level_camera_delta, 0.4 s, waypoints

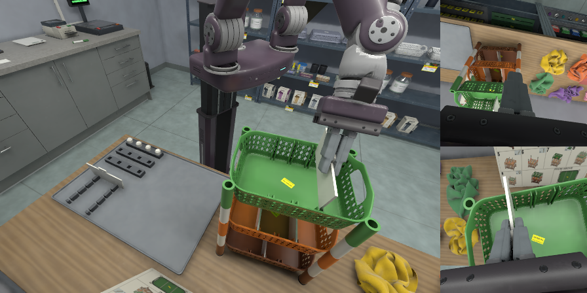R 218 269 244, -15 86 -48, -95 0 30, 8. L 396 200 560, -17 93 -32, 90 1 -45, 0. Base. Camera 680, 3 68 73, 100 -5 0

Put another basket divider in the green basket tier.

R501510502500500500493 L500500500500500500500 B500500500
